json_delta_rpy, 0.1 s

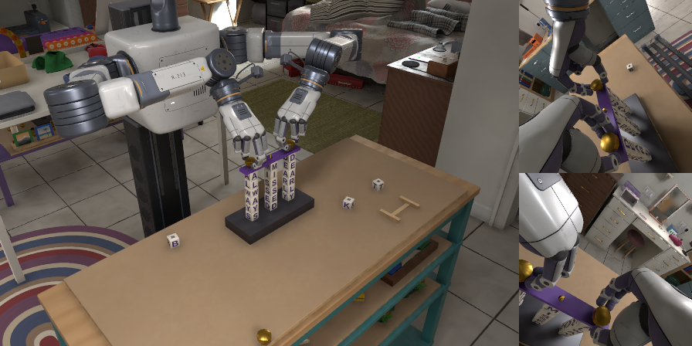R 478 -66 1015, 0 -1 -100, 100 -8 0, 27, tips 15 25 124, 25 66 126, 7 68 126, -10 40 57, -22 40 52. L 479 62 1014, 0 1 -100, -11 99 1, 27, tips 16 -25 124, 24 -67 125, 6 -67 126, -10 -40 58, -22 -41 52. Base. Camera 1189 -668 1564, -63 56 -53, 67 74 -1

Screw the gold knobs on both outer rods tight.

{"right": {"position": {"x": 0.0, "y": -0.8, "z": 0.1}, "rotation": {"roll": -0.4, "pitch": 0.2, "yaw": 10.3}, "grip": 0.37, "thumb": {"thumb_x": 0.0, "thumb_y": 2.0, "thumb_z": 0.0}, "index": {"index_x": -1.1, "index_y": -0.9, "index_z": 0.0}, "ring": {"ring_x": 0.1, "ring_y": 0.9, "ring_z": 4.1}, "little": {"little_x": 0.0, "little_y": -0.1, "little_z": 3.0}}, "left": {"position": {"x": -0.3, "y": -0.2, "z": 0.2}, "rotation": {"roll": 0.2, "pitch": -0.1, "yaw": 9.8}, "grip": 0.36, "thumb": {"thumb_x": -0.9, "thumb_y": -1.6, "thumb_z": 0.0}, "ring": {"ring_x": 0.0, "ring_y": 0.0, "ring_z": 1.1}}}
